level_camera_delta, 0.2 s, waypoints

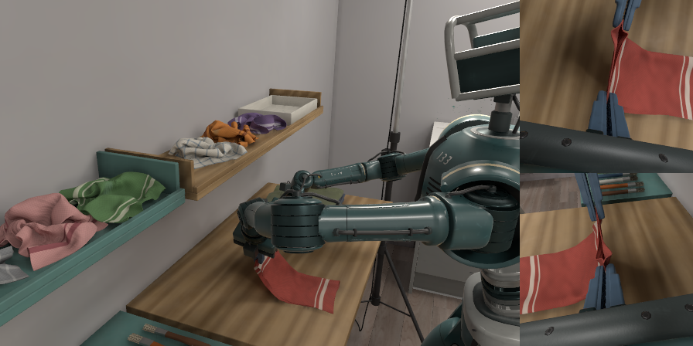R 50 602 1117, -41 60 -69, -90 -16 40, 2. L 3 598 1007, 6 86 50, 90 17 -40, 3. Base. Camera 1509, 0 33 94, 100 -1 0

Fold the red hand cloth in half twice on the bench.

R483495508501501503498 L483495508500500504497 B500500500
